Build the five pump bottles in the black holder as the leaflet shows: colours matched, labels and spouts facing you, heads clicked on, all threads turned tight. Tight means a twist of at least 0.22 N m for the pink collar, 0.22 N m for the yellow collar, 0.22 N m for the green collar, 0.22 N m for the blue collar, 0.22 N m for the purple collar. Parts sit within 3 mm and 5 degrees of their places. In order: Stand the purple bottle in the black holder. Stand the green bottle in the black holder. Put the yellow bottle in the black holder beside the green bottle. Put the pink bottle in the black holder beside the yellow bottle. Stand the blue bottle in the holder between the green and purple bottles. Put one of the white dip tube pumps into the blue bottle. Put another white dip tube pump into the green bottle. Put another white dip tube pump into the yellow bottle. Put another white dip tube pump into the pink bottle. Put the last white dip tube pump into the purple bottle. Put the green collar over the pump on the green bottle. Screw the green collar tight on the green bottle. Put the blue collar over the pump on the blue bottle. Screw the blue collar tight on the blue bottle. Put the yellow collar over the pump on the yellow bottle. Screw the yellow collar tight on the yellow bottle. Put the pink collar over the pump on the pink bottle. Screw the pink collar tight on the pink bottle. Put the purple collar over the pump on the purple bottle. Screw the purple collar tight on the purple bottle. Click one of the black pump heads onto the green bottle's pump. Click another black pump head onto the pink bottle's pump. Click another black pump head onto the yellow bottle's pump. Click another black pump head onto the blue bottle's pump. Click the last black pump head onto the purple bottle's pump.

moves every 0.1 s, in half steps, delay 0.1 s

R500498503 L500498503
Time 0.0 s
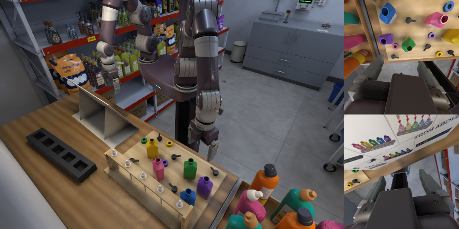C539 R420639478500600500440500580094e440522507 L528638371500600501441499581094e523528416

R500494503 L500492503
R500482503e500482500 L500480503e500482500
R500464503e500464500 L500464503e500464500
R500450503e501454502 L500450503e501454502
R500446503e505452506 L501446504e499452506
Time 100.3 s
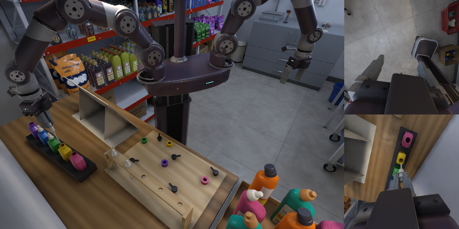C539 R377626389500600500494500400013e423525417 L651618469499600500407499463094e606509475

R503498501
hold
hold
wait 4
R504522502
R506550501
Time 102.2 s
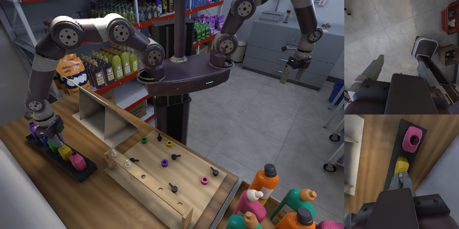C539 R378655390500600499494499400013e415543412 L652618469499600500407499463094e606509475

R500500500
hold
hold
hold
R500500500500500500531
hold
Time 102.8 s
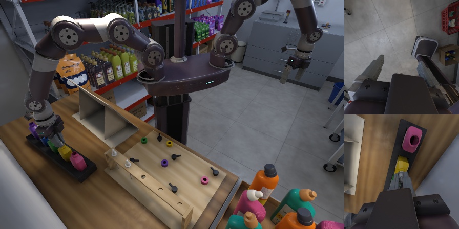C539 R378655389500600500494500400013e415543412 L651618469499600500407499463094e606509475

hold
hold
R501496502
R501480502
R504460502
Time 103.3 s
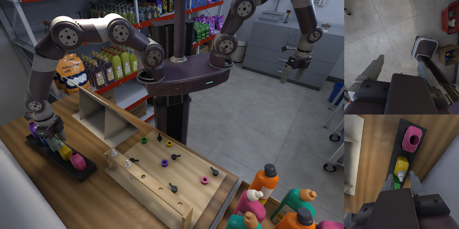C539 R378655389500600500494500400044e415543412 L651618469499600500407499463094e606509475

R512444497
R528438489
R561448472
R593466459502502499500
R613478450
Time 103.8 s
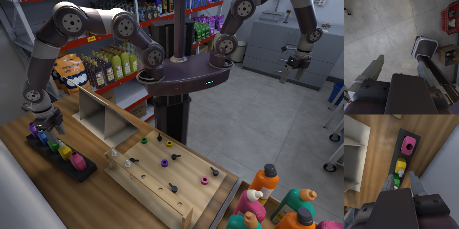C539 R384642387500600499494499400044e422532412 L651617469499600500407499463094e606509475

R620484446500502500500
R622488445499502498500
R622490445
R622492445501502497500
R621494448
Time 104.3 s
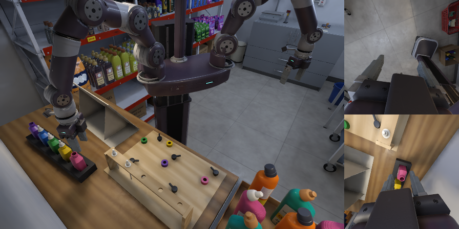C539 R415638373499600500492500400044e440523404 L652618469499600500407499463094e606509475

R615496449499502498500
R605496453
R581498464
R556498476
R528498489
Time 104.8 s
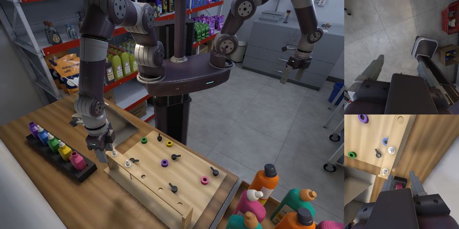C539 R443637361499600500491500400044e456521397 L652618468499600501407499463094e606509475

R509500496
hold
hold
R498498501
hold
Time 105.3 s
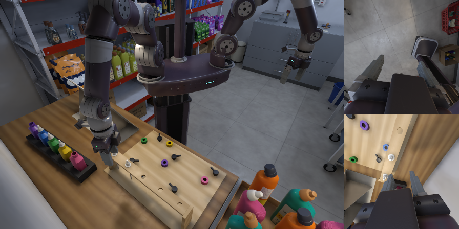C539 R447637359500600500491500400044e458521396 L652618469499600500407499463094e606509475

hold
R498498501
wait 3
B496497500
B488491500
B477484500
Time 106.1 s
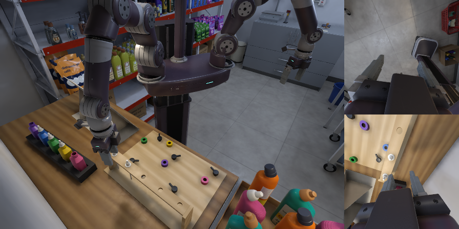C539 R447637359500600500491500400044e457521396 L651618469499600501407499463094e605509475

B468478500
B459472500
B453467499
R497500502 B448464499
B447463500
